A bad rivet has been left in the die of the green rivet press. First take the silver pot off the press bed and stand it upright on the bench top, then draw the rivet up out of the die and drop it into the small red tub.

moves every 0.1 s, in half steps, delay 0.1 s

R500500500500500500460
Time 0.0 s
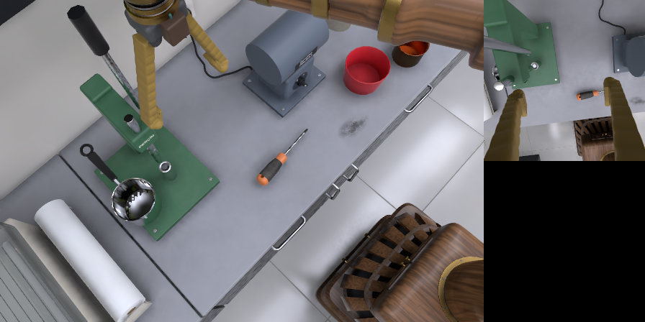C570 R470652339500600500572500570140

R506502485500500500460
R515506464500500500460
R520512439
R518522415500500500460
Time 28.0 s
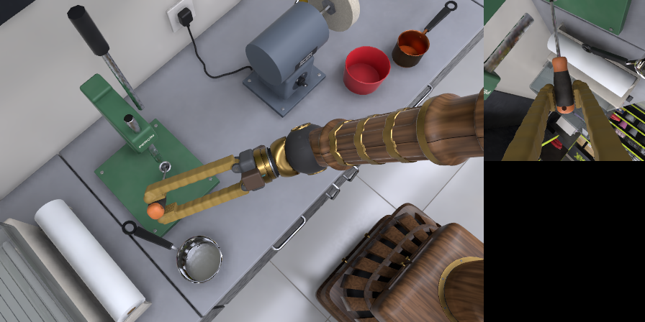C570 R449688295406524475535571439031

R498498500
hold
hold
hold
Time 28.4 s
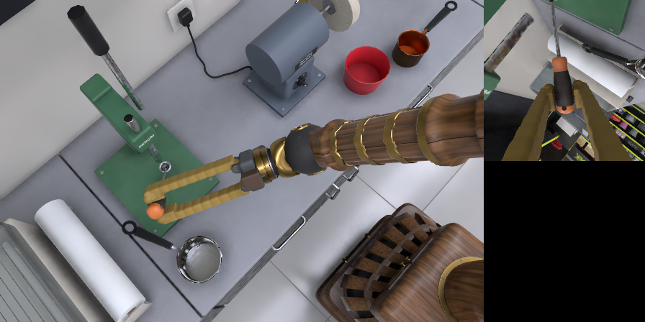C570 R448688295406524475535571439031

hold
hold
hold
hold
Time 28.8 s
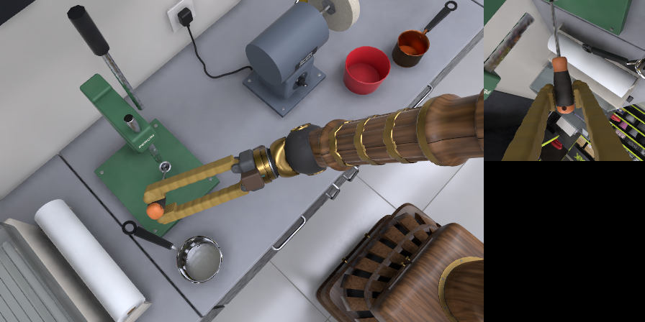C570 R448688294406524475535571439031

R500496502
hold
hold
hold
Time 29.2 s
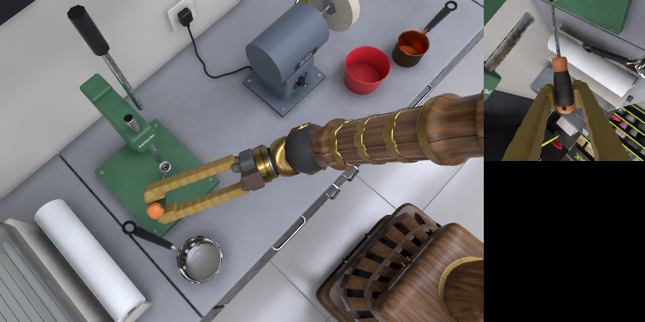C570 R449688295406524475535571439031

R498500500502498502500
hold
hold
R500498500
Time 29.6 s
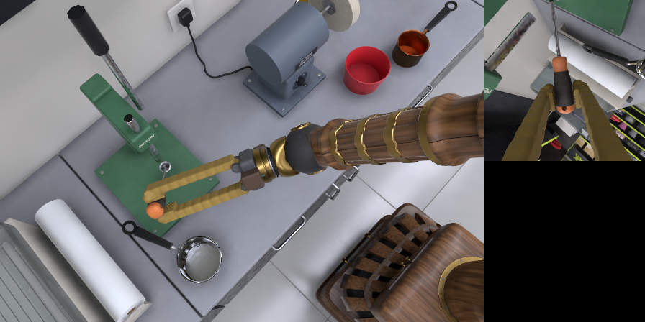C570 R448688295406524475535572440031

hold
hold
R502498498
R506496497498496502500
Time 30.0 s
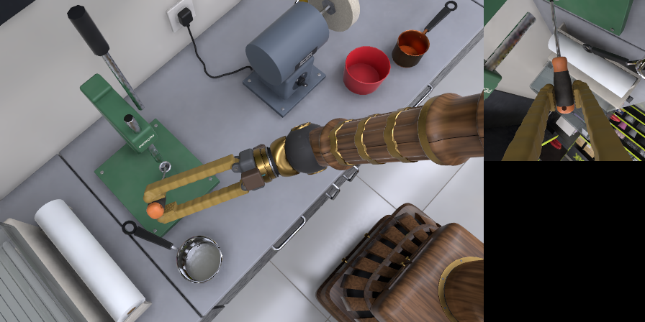C570 R449687295406524475535572440031

R510490501492490501500
R513484508488486498500
R514480516483480494500
R516478524479478495500
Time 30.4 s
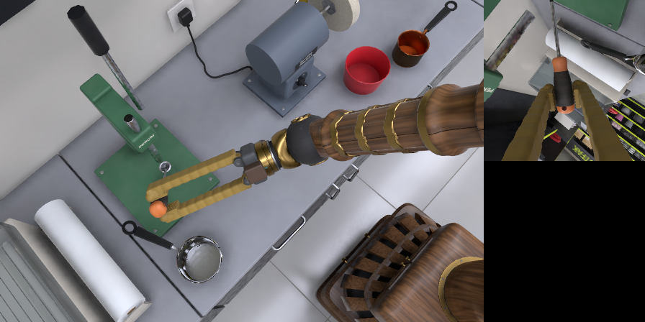C570 R450685295408523468538569438031

R514480524479478495500
R509484523483480494500
R505488520487484496500
R504492514490490497500
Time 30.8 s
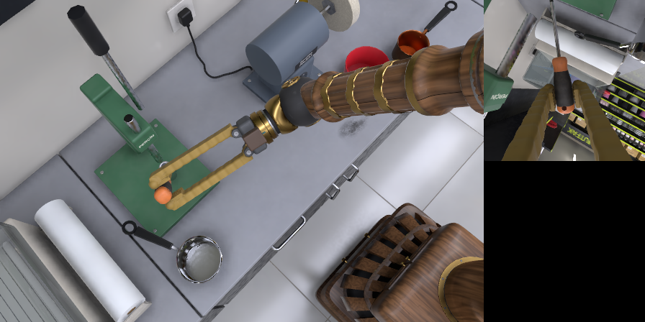C570 R453681300415521451551557436031

R501496506494496499500
R500498502
hold
hold
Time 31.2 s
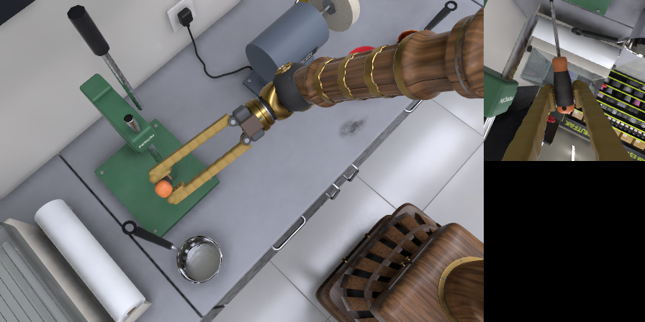C570 R454680302418520446555553436031

R507508493509496505500
R516518484520492509500
R519526479522488511500
R522528481524488511500
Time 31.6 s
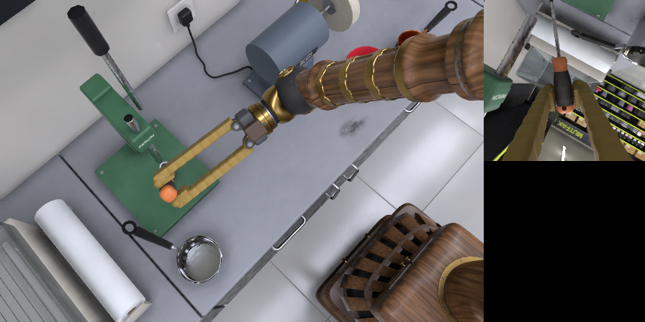C570 R456683300419521445555561443031

R518526485522490511500
R515520490517492508500
R507512495509494505500
hold
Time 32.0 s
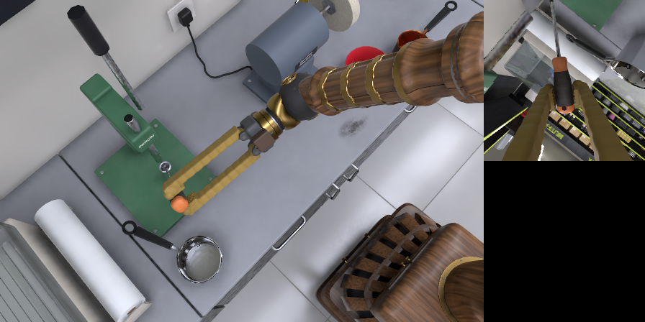C570 R459688297421523443553572456031

R498498502
R497496505
R496496503
R496496503502500502500
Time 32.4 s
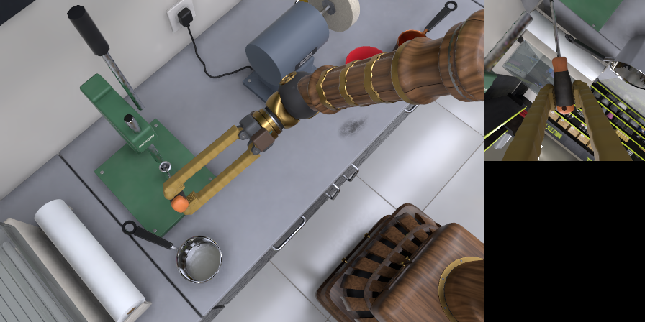C570 R459688297422523442554572456031

hold
hold
hold
hold
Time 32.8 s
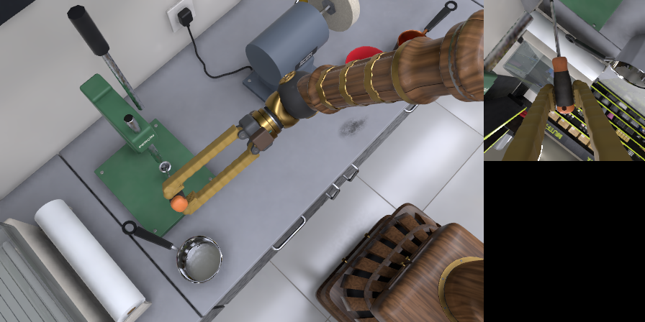C570 R459688297422523442554571456031

hold
hold
hold
hold
R498496502
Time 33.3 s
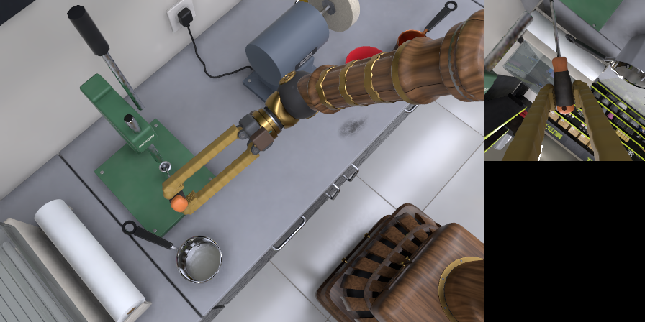C570 R459688297422523442554572456031

hold
hold
hold
hold
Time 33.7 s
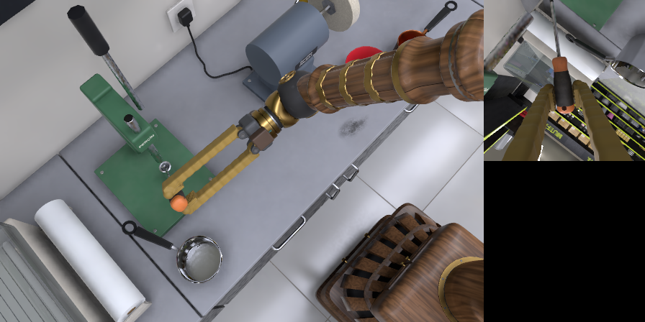C570 R459688297422523442554571456031

hold
hold
hold
R498496502
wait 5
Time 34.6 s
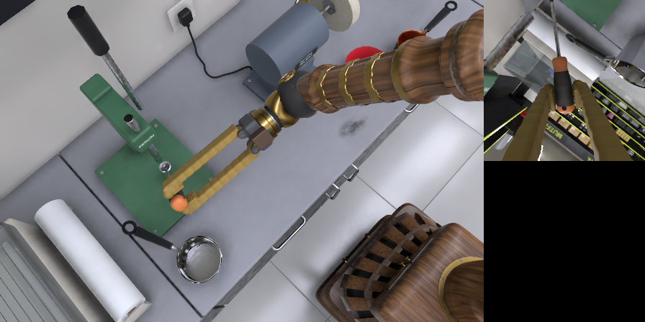C570 R459688297422523442554571455031

R498496502
hold
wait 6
R498496502
hold
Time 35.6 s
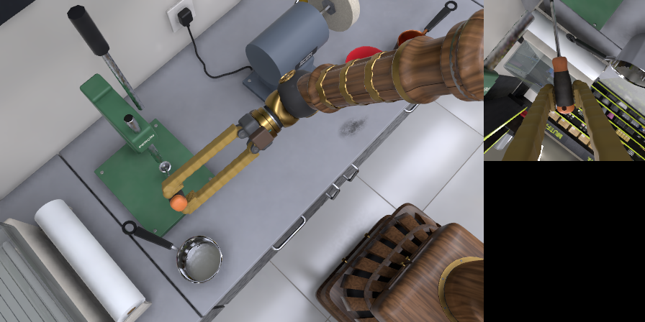C570 R459687298422523442554571455031

hold
hold
hold
R500498500
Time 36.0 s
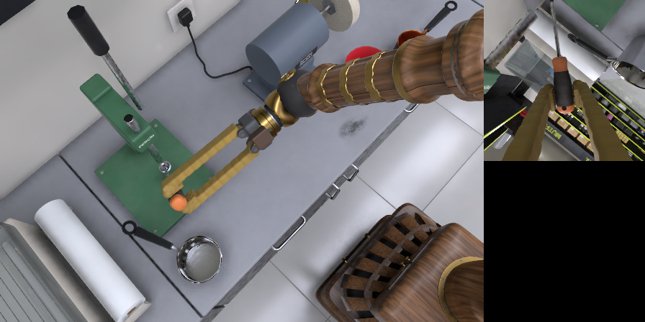C570 R459687298421523443553573457031

hold
hold
hold
hold
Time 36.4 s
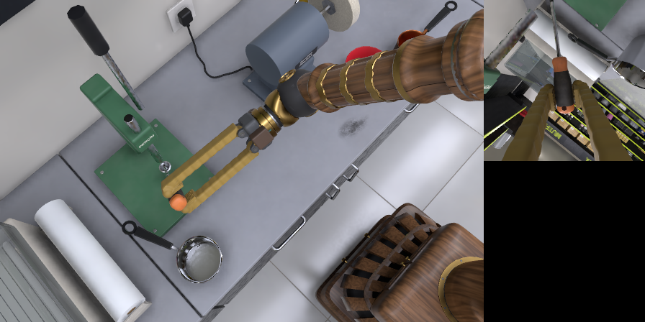C570 R459687298422523443553573457031

hold
R500498500
hold
hold
hold
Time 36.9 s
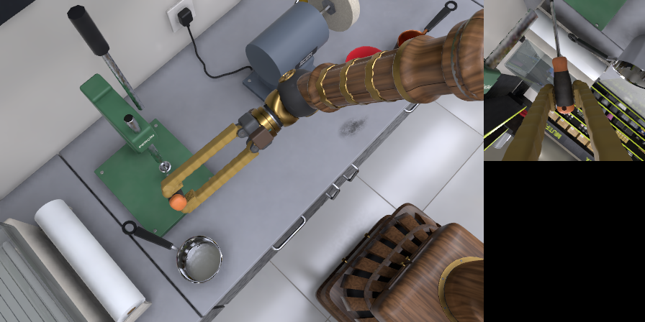C570 R459687298422523443553573457031

hold
R500500502
hold
R498500502
hold
